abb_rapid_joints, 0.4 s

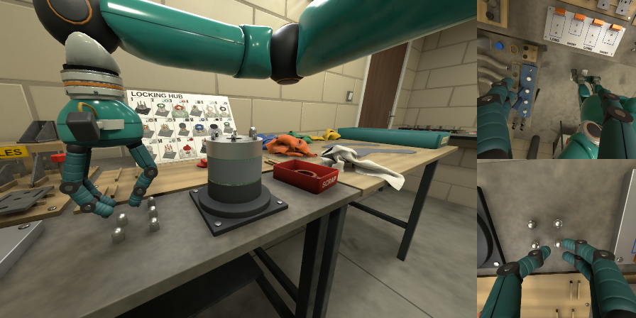R joints 98 46 -70 103 88 -90 -2, 463 -62 893, 0 0 -100, 18 98 0, 17, tips 0 -18 146, 12 17 147, -12 16 147. L joints 27 135 19 85 -44 113 -72, 339 403 1263, 0 0 -100, 0 -100 0, 126, tips 0 75 145, 12 -74 147, -12 -74 147. Torso joints 434. Base. Head -40 15. Camera 175 -60 1019, 74 -62 -26, -64 -77 0
T_ROB_R: MoveAbsJ [98.0,46.1,-70.1,102.8,87.7,-90.5,-2.1], vmax, fine, tool0;
T_ROB_R: g_MoveTo 17.2;
T_ROB_R: Set_thumb [0.0,-17.7,145.7];
T_ROB_R: Set_index [11.5,16.8,146.8];
T_ROB_R: Set_middle [-11.5,16.4,146.7];
T_ROB_L: MoveAbsJ [27.3,135.0,18.8,85.0,-44.1,113.5,-72.1], vmax, fine, tool0;
T_ROB_L: g_MoveTo 126.1;
T_ROB_L: Set_thumb [0.0,75.1,145.4];
T_ROB_L: Set_index [11.5,-74.0,146.6];
T_ROB_L: Set_middle [-11.5,-74.0,146.5];
Set_torso [433.9];
Set_base [0.0,0.0,0.0];
Set_head [-40.0,15.0];

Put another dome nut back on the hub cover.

T_ROB_R: MoveAbsJ [97.1,45.8,-70.6,102.7,86.5,-89.6,-1.9], vmax, fine, tool0;
T_ROB_R: g_MoveTo 16.7;
T_ROB_R: Set_thumb [0.0,-17.5,145.0];
T_ROB_R: Set_index [11.5,16.3,146.6];
T_ROB_R: Set_middle [-11.5,15.8,146.8];
Set_base [0.0,-0.1,0.0];
